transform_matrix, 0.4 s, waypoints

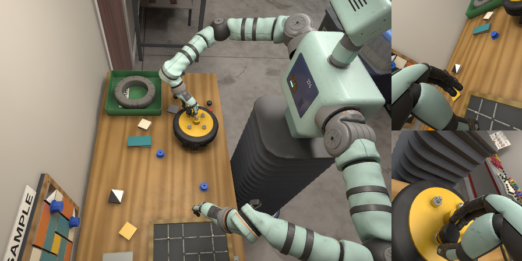R 429 -114 1008, 0 1 -100, -76 65 1, 32, tips 13 17 105, 21 62 105, 6 61 106. L 400 376 1103, 0 1 -100, -83 56 1, 47, tips 13 -9 105, 20 -69 106, 6 -69 105. Base. Camera 522 587 1898, -11 -55 -83, -99 6 9
right matrix: -0.653 -0.758 -0.001 0.429 -0.758 0.653 0.006 -0.114 -0.004 0.005 -1.000 1.008; gripper: 0.032; thumb: 0.013 0.017 0.105; index: 0.021 0.062 0.105; middle: 0.006 0.061 0.106
left matrix: -0.563 -0.826 -0.005 0.400 -0.826 0.563 0.005 0.376 -0.002 0.007 -1.000 1.103; gripper: 0.047; thumb: 0.013 -0.009 0.105; index: 0.020 -0.069 0.106; middle: 0.006 -0.069 0.105
base: 0.000 0.000 0.000

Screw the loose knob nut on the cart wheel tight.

right matrix: 0.183 -0.983 0.002 0.427 -0.983 -0.183 0.000 -0.113 0.000 -0.002 -1.000 1.008; gripper: 0.022; thumb: 0.012 0.023 0.105; index: 0.020 0.058 0.106; middle: 0.005 0.055 0.106
left matrix: -0.563 -0.826 -0.004 0.399 -0.826 0.563 0.005 0.377 -0.001 0.006 -1.000 1.103; thumb: 0.013 -0.010 0.105; index: 0.020 -0.068 0.106; middle: 0.005 -0.068 0.105
